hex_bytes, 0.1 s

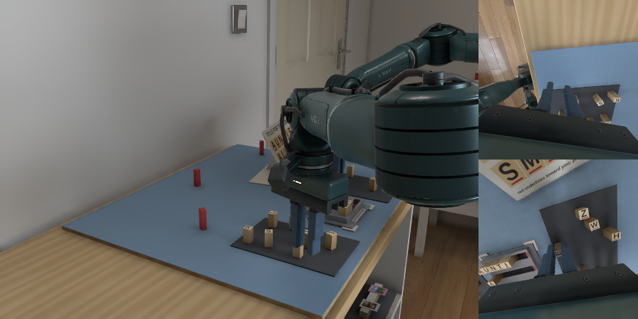R 227 378 1004, 0 100 0, 57 0 82, 13. L 100 343 626, 0 100 0, -65 0 76, 21. Base. Camera 1222, 0 31 95, 100 1 0

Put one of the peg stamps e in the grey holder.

7EB7987CE7FE7FE9E6FFF800800800800800800CF9800800800
